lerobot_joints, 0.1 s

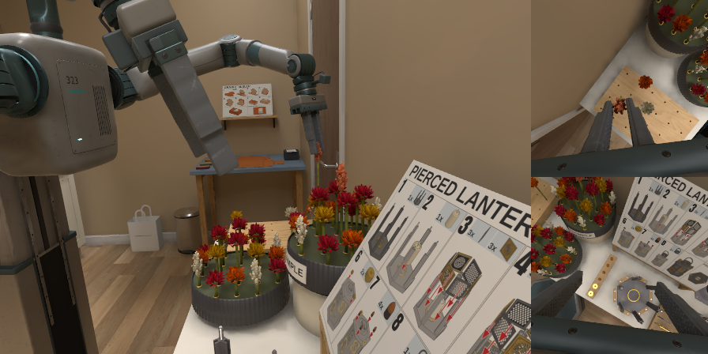R joints 103 79 -83 125 -85 84 -158, 515 -390 417, 34 16 -93, 43 -90 0, 128. L joints 113 37 -121 92 106 -61 8, 697 223 322, 17 -13 -98, -64 -77 0, 24. Torso joints 842. Base. Camera 613 -779 475, -8 97 -23, 100 7 -5
{"right_j1.pos": 103.0, "right_j2.pos": 78.6, "right_j3.pos": -83.2, "right_j4.pos": 125.2, "right_j5.pos": -85.0, "right_j6.pos": 83.7, "right_j7.pos": -157.9, "right_grip.pos": 100, "left_j1.pos": 113.3, "left_j2.pos": 37.2, "left_j3.pos": -121.5, "left_j4.pos": 92.3, "left_j5.pos": 106.4, "left_j6.pos": -60.9, "left_j7.pos": 7.9, "left_grip.pos": 19, "t1.pos": 842.5, "forward.pos": 0.0, "left.pos": 0.0, "turn_left.pos": 0.0}

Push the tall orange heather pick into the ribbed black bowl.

{"right_j1.pos": 103.1, "right_j2.pos": 78.6, "right_j3.pos": -83.2, "right_j4.pos": 125.2, "right_j5.pos": -85.0, "right_j6.pos": 83.7, "right_j7.pos": -157.9, "right_grip.pos": 100, "left_j1.pos": 118.0, "left_j2.pos": 35.2, "left_j3.pos": -120.2, "left_j4.pos": 98.7, "left_j5.pos": 107.6, "left_j6.pos": -62.7, "left_j7.pos": 15.6, "left_grip.pos": 14, "t1.pos": 842.3, "forward.pos": 0.1, "left.pos": 0.1, "turn_left.pos": 0.0}
